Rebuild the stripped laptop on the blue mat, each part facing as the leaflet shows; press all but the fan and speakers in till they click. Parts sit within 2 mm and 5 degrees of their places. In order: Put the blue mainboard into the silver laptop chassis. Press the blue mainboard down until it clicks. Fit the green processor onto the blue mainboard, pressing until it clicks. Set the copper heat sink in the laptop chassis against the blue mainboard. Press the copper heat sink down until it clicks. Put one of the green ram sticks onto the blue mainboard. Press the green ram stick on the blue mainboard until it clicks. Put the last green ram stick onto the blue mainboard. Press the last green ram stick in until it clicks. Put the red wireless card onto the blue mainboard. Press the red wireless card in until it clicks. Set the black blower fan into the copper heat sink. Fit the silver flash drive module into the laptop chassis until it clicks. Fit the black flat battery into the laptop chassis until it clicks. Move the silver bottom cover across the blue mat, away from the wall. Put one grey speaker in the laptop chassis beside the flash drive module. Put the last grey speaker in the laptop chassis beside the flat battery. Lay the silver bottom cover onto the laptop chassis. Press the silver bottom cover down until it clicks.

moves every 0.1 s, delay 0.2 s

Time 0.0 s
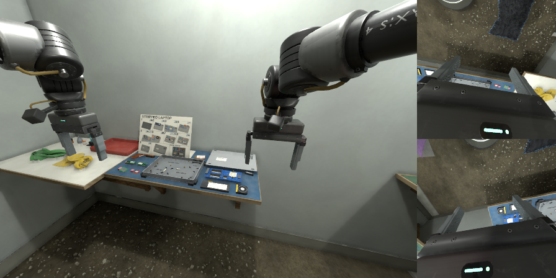C522 R543555339500600500403500524110e562481267 L409552346500600500403500524110e396484283 E514522

hold
E495510
E482535
E467568
E454593
E451599
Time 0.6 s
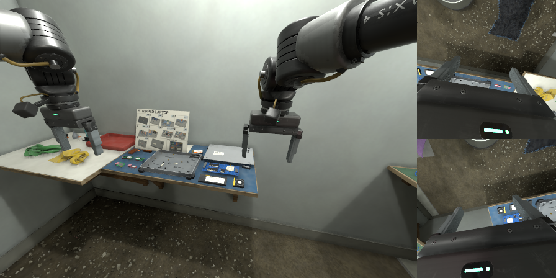C526 R539553341500600500402500521110e560479270 L405551343500600500402500520110e394483280 E512526

E460581
hold
hold
hold
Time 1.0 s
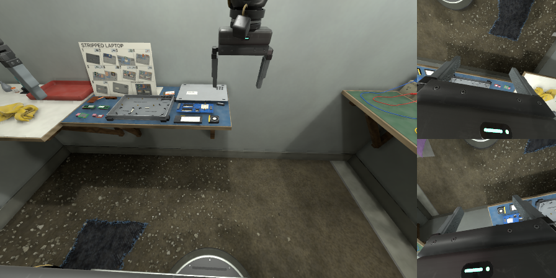C547 R518546349500600500400500502110e552472283 L385543327500600500400500502110e386475262 E501547

hold
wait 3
R500499500 L500499500
R500495500e500495500 L500495500e500495500
R500489500e500488500 L500489500e500489500
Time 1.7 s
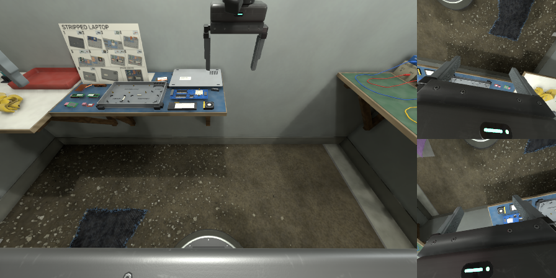C550 R515545350500600500400500500110e550471285 L383542325500600500400500499110e385474260 E500550

R500481500e500481500 L501481500e499481500
R501476499e500477500 L501476499e501477500
R501471499e499475498 L500470499e504474500
R500472500e499476498 L500471500e504474500
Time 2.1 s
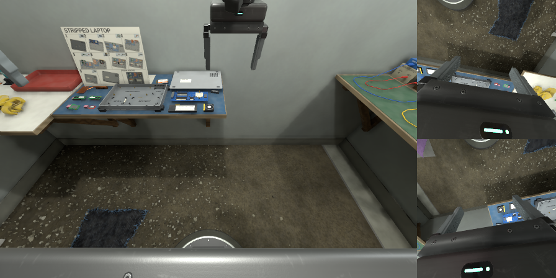C550 R515544350500600500400500500110e550472285 L383542325500600500400500499110e386475260 E500550

R500474500e499477500 L500474500e502476500
R500477500e500478501 L500478500e500477500
R500478500e500477500 L500478500e500478500
R500477500e500477500 L500477500e500477500
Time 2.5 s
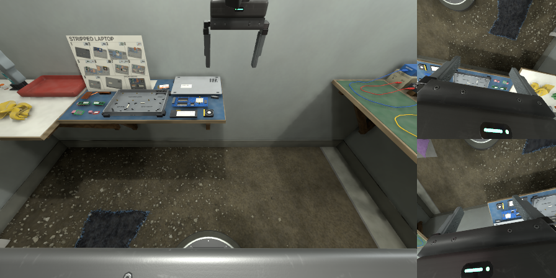C550 R515543350500600500400500500110e550471285 L383540325500600500400500499110e387474260 E500550

R500477500e500477500 L500477500e499477500
R500477500e500477501 L500478500e499477500
R500478500e500477500 L500478500e499478500
R500478500e500477500 L500478500e499478500
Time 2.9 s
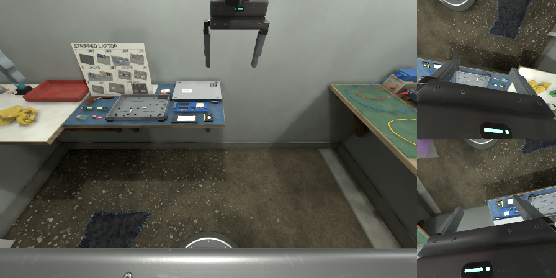C550 R515543350500600500400500500110e550472285 L383540325500600500400500499110e387474260 E500550

R500477500e500477500 L500476500e500477500
R501477499e501477500 L501477500e500477500
R501480499e501478501 L501480499e498479500
R501486500e501481502 L501486499e495483500
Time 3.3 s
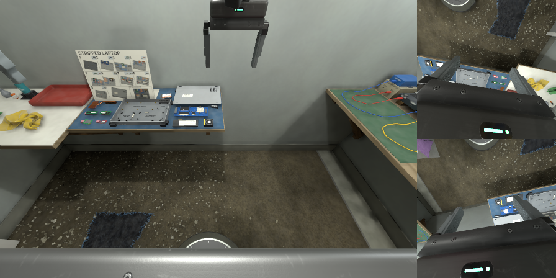C550 R515543350500600500400500500110e550472285 L383540325500600500400500499110e387474260 E500550

Re501489502 L500493500e496490500
hold
R499500500
hold
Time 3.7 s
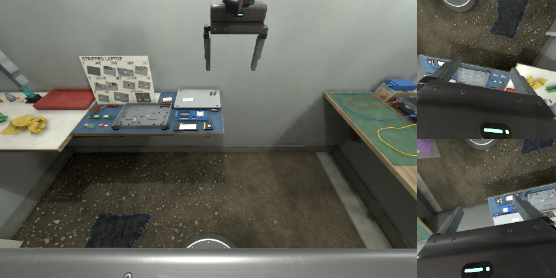C550 R515545350500600500400500500110e550471286 L383542325500600500400500499110e385474260 E500550

hold
R501499499
B500500503
B500500512
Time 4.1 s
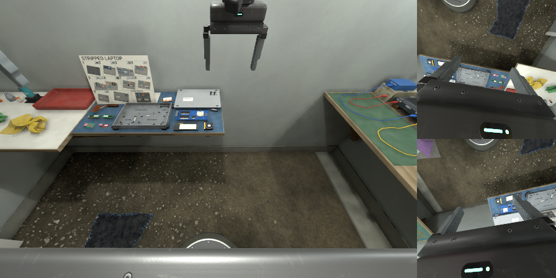C550 R515545350500600500400500500110e550471285 L383542325500600500400500499110e385474260 E500550

B500500526
R498500500 L498500499 B500500541
L497500498 B500500554
B500500565
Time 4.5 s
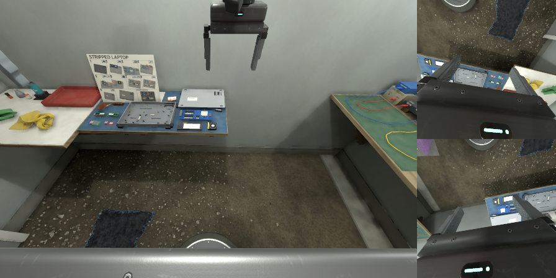C550 R515545350500600500400500500110e551471284 L383542325500600500400500499110e385474262 E500550

R498499499 L498500498 B500500572
R499499499 B500500576
B500500579
L501499499 B500500577
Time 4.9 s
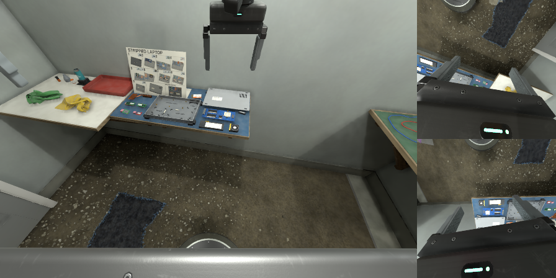C550 R515545350500600500400500500110e552471284 L382542324500600500400500499110e387474263 E500550

B500500572
B502500567
B502500557
B501500542
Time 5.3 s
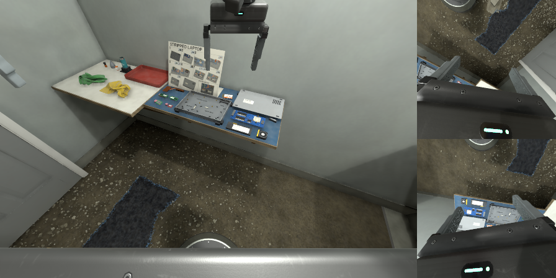C551 R516546348501600499400501499110e556470277 L384543322500600499400500499110e389474255 E500550

R510494480 L510492481 B499500526
B498500511
R497502500 L497503502
hold
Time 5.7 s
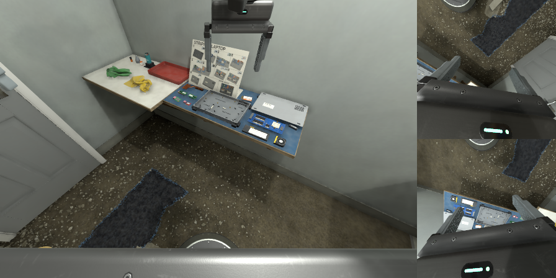C551 R515544344500600501400500499110e552468275 L383541318499600501400499500110e382474249 E500550

hold
L505501504
R510500496
hold
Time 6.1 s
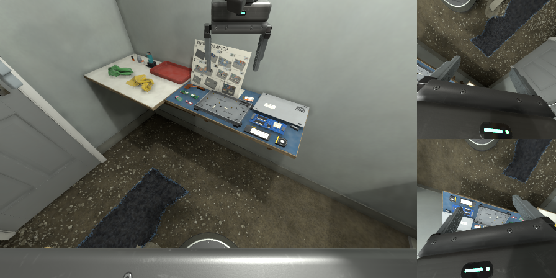C551 R516545346501600499400501499110e556469276 L384543321501600499400501499110e388474250 E500550

hold
hold
hold
hold
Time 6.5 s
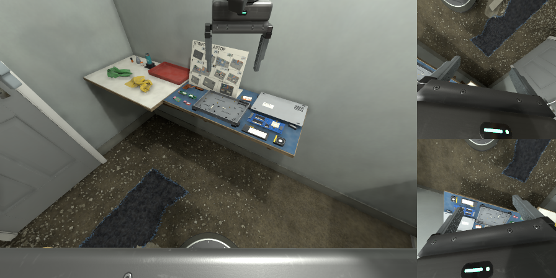C551 R515545345499600500400499500110e551468276 L383541320499600500400499500110e382474250 E500550

L499501496
B504500500
R507501497 B512500500
B522500500
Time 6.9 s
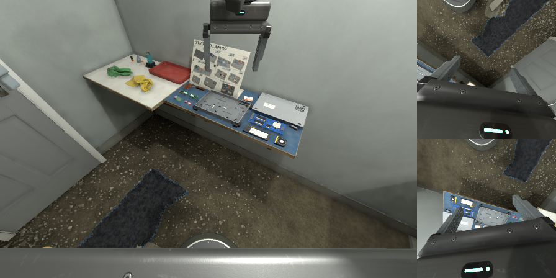C551 R515544345501600500400501499110e554468276 L383543320501600500400501499110e385474250 E500550

B531500499
R502505511 B539500498
B547500500
B555500502
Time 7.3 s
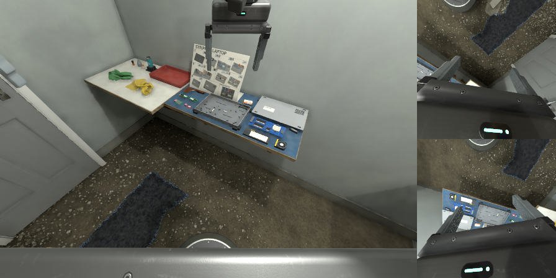C550 R515543349500600501400500500110e552469284 L383541324500600501400500499110e385474258 E500550

B561500503
B565501504
B570501503
B572500501
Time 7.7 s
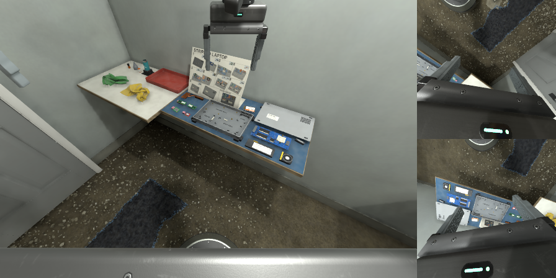C551 R515545350500600499400500500110e551471281 L383543325500600500400500499110e386474257 E500550

B574500499
B573500501
B572500502
B571500501
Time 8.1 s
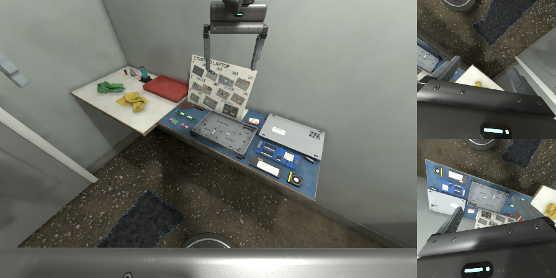C550 R515545350500600500400500500110e550471281 L383542325500600500400500499110e385474257 E500550

B567500501
B562500501
B556500501
B549500501
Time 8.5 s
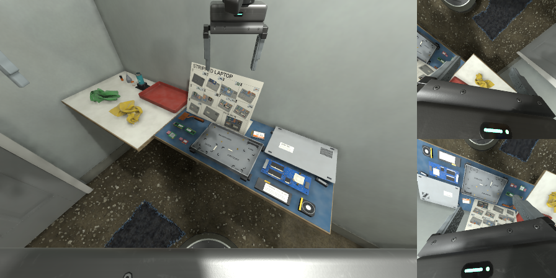C550 R515545350500600500400500500110e551471282 L383542325500600500400500499110e386474257 E500550

B541500501
B534500501
B524500500
B515500500
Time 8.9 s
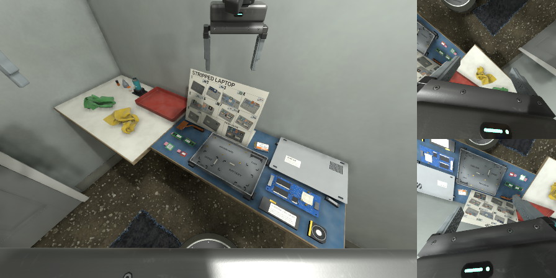C551 R515545350500600499400500500110e550471283 L383542325500600500400500499110e385474258 E500550

B506500499
B501500490
B499500474
L502499499 B500500456
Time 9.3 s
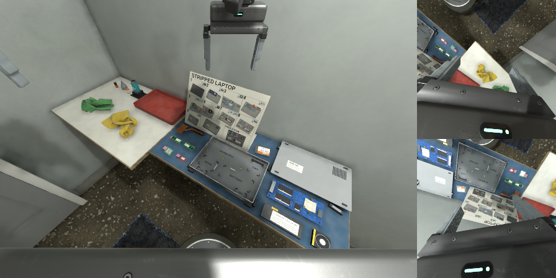C550 R515545350500600500400500500110e550470285 L383542325500600500400500499110e385474259 E500550

R504501502 L504500503 B500500442
R505502503 B500500433
B500500429
B500500432
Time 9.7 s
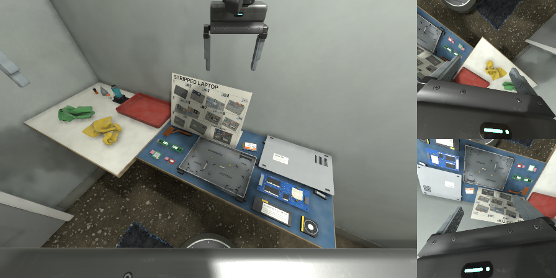C550 R515545350500600500400500500110e549471286 L383542325500600500400500499110e385474258 E500550

B500500441
B500500455
L498500499 B500500470
R498500501
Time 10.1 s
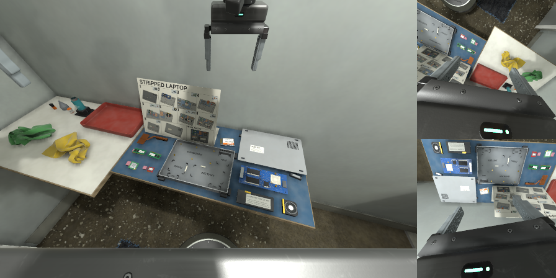C550 R515545350500600500400500500110e549470286 L383542325500600500400500499110e384474259 E500550

R497500500 L498500499
L498500498
hold
hold
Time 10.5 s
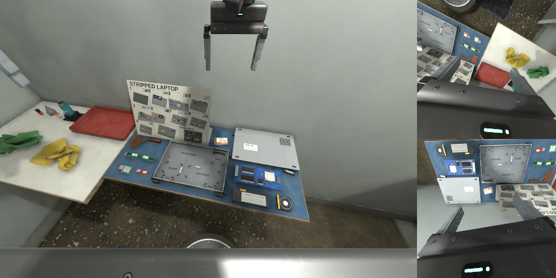C550 R515545350500600500400500500110e550470285 L383542325500600500400500499110e385474260 E500550

hold
hold
L499500500
L496500498
